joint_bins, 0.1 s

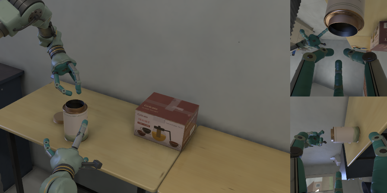R joints 48 19 -75 111 -158 21 48, 431 192 124, 26 96 -8, -50 6 -86, 142, tips 0 -82 147, 71 41 147, -71 41 147. L joints 126 19 131 90 29 119 -66, 468 386 212, 28 -77 -58, 59 61 -53, 26, tips 0 21 146, 18 -11 146, -18 -11 146. Torso joints 253. Camera 363 -625 749, 31 82 -48, 95 -31 7

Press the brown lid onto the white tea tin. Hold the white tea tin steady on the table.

128 128 128 128 128 128 128 255 128 128 128 128 128 128 128 128 128 128 128 128 128 128 128 128 48 128 128 128 128 128 128 128 128 128 128
